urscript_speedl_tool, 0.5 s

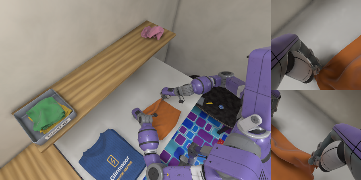R 215 948 554, -13 99 2, -87 -12 47, 0, tips 13 51 121, 21 45 124, 2 51 126, -13 47 121. L 25 1017 438, 3 100 5, 54 3 -84, 0, tips 17 -52 119, 21 -56 126, 3 -50 123, -13 -48 121. Base. Camera 1826, 0 83 56, 100 0 0

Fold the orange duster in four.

speedl(in_tool([0.000, 0.000, 0.000, 0.00, 0.00, 0.00]), a=5) # right
rq_move(255) # right
set_thumb([0.000, 0.000, 0.000]) # right
set_index([0.000, 0.000, 0.000]) # right
set_middle([0.000, 0.000, 0.000]) # right
set_ring([0.000, 0.000, 0.000]) # right
speedl(in_tool([0.007, 0.029, -0.059, 0.03, -0.01, -0.09]), a=5) # left
rq_move(255) # left
set_thumb([0.000, 0.000, 0.000]) # left
set_index([0.000, 0.000, 0.000]) # left
set_middle([0.000, 0.000, 0.000]) # left
set_ring([0.000, 0.000, 0.000]) # left
set_base([0.000, 0.000, 0.000])
